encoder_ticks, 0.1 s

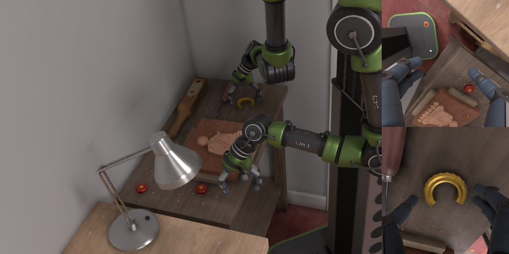R joints 100 -5 81 40 -78 82, 93 -558 29, -1 0 -100, -98 19 1, 91, tips 0 -55 145, 12 53 147, -12 53 146. L joints -44 -19 115 -23 -64 -142, 335 27 160, -1 -1 -100, 99 -17 -1, 75, tips 0 47 145, 12 -45 147, -12 -45 146. Torso joints 827. Base. Camera 631 1034 1275, -14 -77 -63, -94 30 -16
3182,1992,2969,2509,1155,2978,91,0,-55,145,12,53,147,-12,53,146,1551,1833,3361,1787,1323,437,75,0,47,145,12,-45,147,-12,-45,146,827,0,0,2048

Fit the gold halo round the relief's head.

3182,1999,2932,2513,1179,2957,84,0,-53,145,12,52,147,-12,52,146,1551,1833,3361,1787,1323,437,74,0,46,145,12,-45,147,-12,-46,146,827,0,0,2048
